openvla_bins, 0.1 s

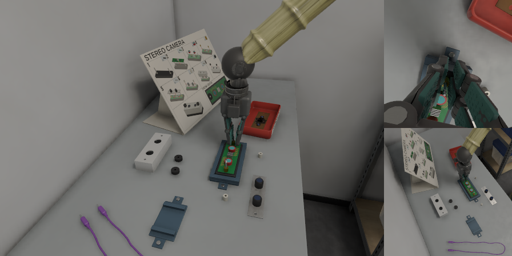R 132 26 788, 5 84 54, 96 12 -27, 11. Camera 498, -5 -84 -54

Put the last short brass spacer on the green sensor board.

128 128 129 128 128 128 18
